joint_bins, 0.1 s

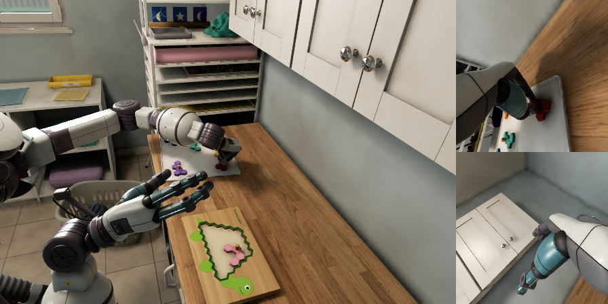R joints 75 26 4 141 13 -65 95, 666 -255 411, 78 60 19, 49 -77 42, 119, tips 21 -14 152, 30 130 154, 6 130 155. L joints 126 43 -84 90 42 -104 58, 874 351 36, -15 43 -89, -88 -47 -8, 0, tips 21 -42 154, 24 -71 155, 9 -54 92. Torso joints 290. Camera 653 -773 803, 17 83 -53, 98 -17 5

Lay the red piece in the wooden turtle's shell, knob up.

128 128 128 128 128 128 128 255 128 128 128 128 128 128 128 128 128 128 128 128 128 128 128 128 0 127 130 129 127 126 129 128 128 128 128
